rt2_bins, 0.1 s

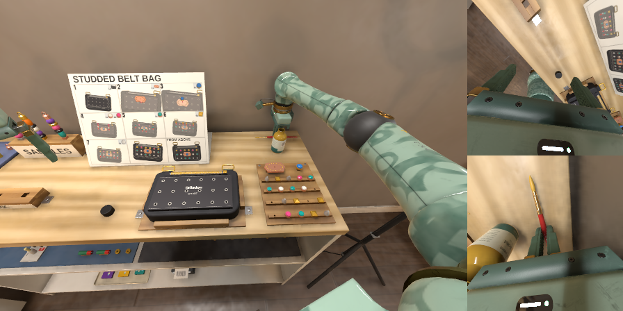R 639 -404 852, 0 1 -100, 95 -32 0, 9. L 563 309 1021, 0 0 -100, 35 -94 0, 110. Base. Camera 183 -30 1282, 67 -27 -70, -37 -93 0

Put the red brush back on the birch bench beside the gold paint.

0 128 128 129 128 128 128 209 128 128 128 128 128 128 0 128 128 128
